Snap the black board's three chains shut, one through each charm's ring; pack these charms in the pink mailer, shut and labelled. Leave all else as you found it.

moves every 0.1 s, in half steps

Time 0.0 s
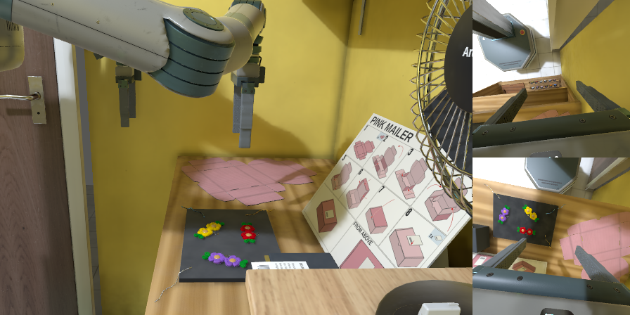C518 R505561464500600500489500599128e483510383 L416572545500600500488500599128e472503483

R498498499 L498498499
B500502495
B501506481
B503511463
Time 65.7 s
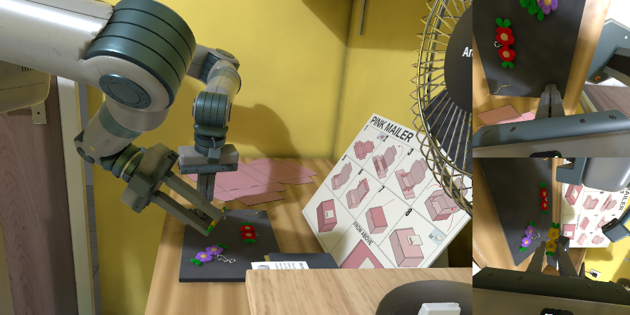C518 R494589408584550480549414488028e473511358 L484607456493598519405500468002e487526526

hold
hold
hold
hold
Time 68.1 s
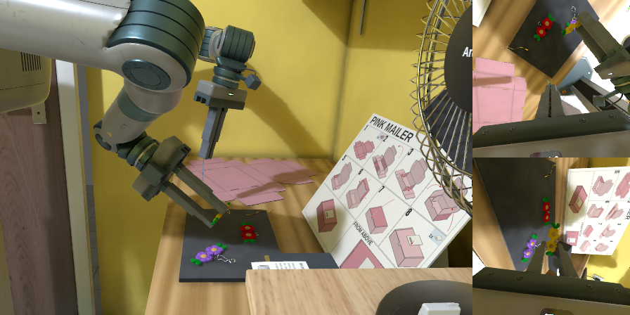C518 R496590418579556478555418489028e475507369 L485573464476597494444481420002e481510549

R503516534501498498500 L544480470488422528500
R500516535502498497500 L543480472489424533500
R500518535501496494500 L542480474492424537500
R501518533 L541480476494426541500
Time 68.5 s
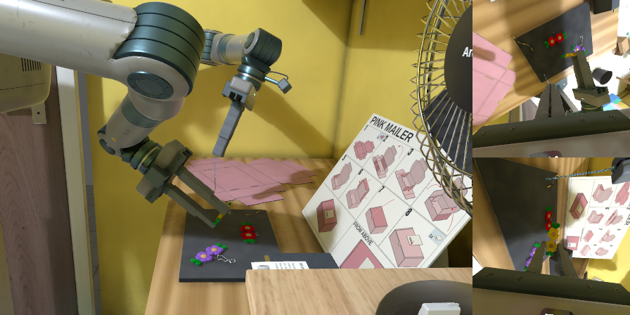C518 R497593423580555479554417489028e475511374 L492571460465591477483470406002e479512552

R501518533501498494500 L542480474497428543500
R501518533501498494500 L542480474500432547500
R500516535 L543480472502434550500
R501512540500498496500 L540482468503436553500
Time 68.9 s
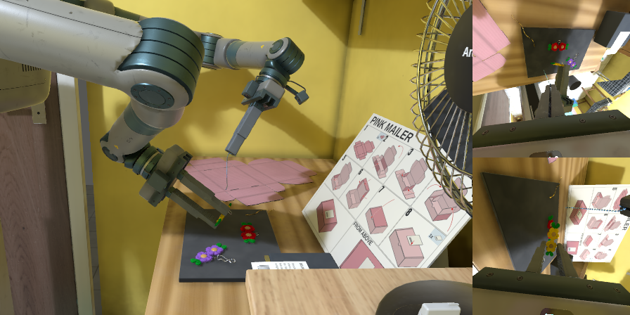C518 R497597430583552480551415489028e474515380 L500567455453578458535473411002e479514551

R504510547502498497500 L539486467505438557500
R509502559502500497500 L532492463506442560500
R514494562502502497500 L527496463508448561500
R510492548502502497500 L518504471505462545500
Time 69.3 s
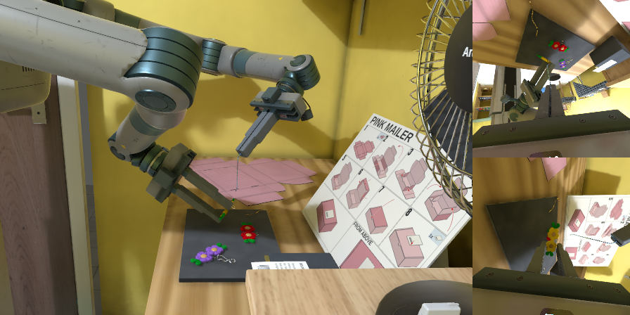C518 R499597440584551480550414489028e473517388 L506566449445562444569495427002e480518546

R505494526 L508508484
L500508493
R497496501 L496508495
hold
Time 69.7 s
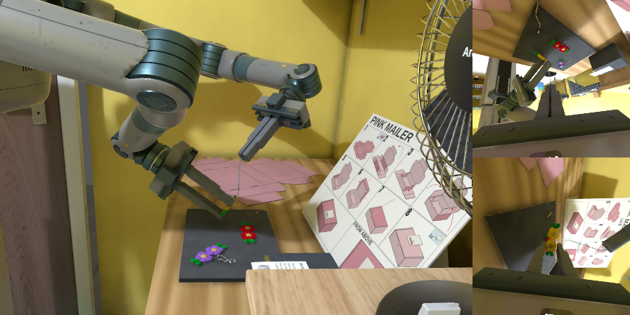C518 R500597442584551480549414488028e473518390 L507568448445559441573500432002e480521545

hold
L498500499
hold
R498498499
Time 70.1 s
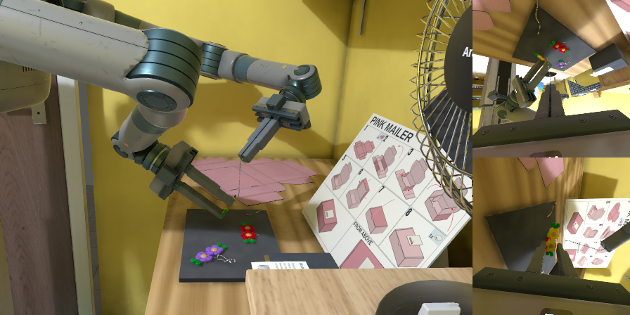C518 R500597442584551480549414488028e473518390 L507568448445559441573500432002e480521544

hold
hold
hold
hold
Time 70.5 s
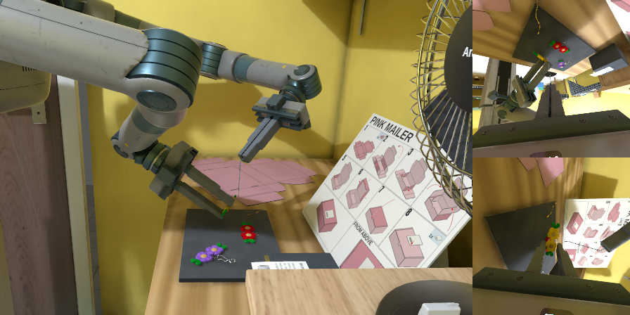C518 R500597442584551480549414488028e473518390 L507568448445559441573500431002e480521544

hold
hold
hold
hold
